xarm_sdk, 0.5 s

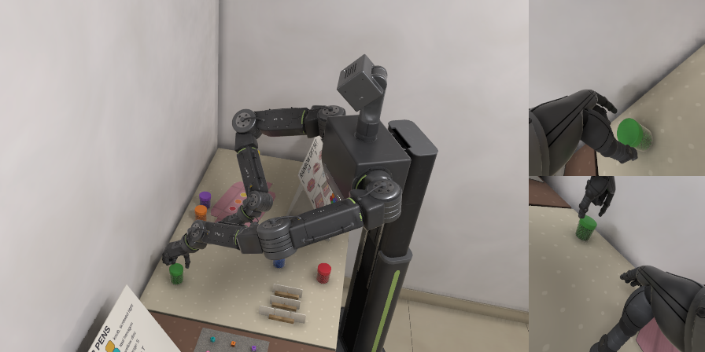R 433 -122 55, 2 6 -100, 95 -32 0, 81, tips 12 -21 98, 17 99 100, 3 100 99, -10 101 96, -23 95 80. L 628 -20 82, 3 -2 -100, -91 41 -3, 43, tips 13 -1 105, 13 -77 105, 6 -37 62, -8 -34 55, -18 -33 50. Base. Camera 697 1204 1335, -22 -78 -59, -97 23 6
right.set_servo_cartesian([433.4, -122.1, 55.3, 179.8, -3.8, 71.4])
right.set_gripper_position(850)
right.move_thumb(12.4, -20.8, 97.6)
right.move_index(17.2, 99.0, 99.6)
right.move_middle(3.4, 100.1, 98.7)
right.move_ring(-10.4, 100.6, 95.9)
right.move_little(-22.8, 95.1, 80.4)
left.set_servo_cartesian([627.8, -19.8, 82.0, -178.1, -0.1, -114.3])
left.set_gripper_position(457)
left.move_thumb(13.0, -1.0, 104.8)
left.move_index(12.7, -77.4, 105.4)
left.move_middle(5.6, -36.5, 62.4)
left.move_ring(-8.2, -33.9, 55.2)
left.move_little(-17.9, -32.9, 50.3)
base.move(0.0, 0.0, 0.0)

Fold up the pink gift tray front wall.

right.set_servo_cartesian([420.4, -247.1, 39.9, 180.0, -4.7, 58.8])
right.move_thumb(11.6, -21.6, 97.3)
right.move_index(17.3, 102.0, 97.5)
right.move_ring(-10.3, 100.3, 96.2)
right.move_little(-24.0, 96.6, 78.5)
left.set_servo_cartesian([627.6, -20.3, 81.9, -178.1, -0.1, -114.3])
left.set_gripper_position(456)
left.move_thumb(13.0, -0.8, 104.8)
left.move_index(12.7, -78.0, 105.3)
left.move_middle(5.6, -36.6, 62.1)
left.move_ring(-8.3, -33.9, 54.9)
left.move_little(-17.5, -33.0, 50.0)
base.move(-0.1, 0.0, 0.0)
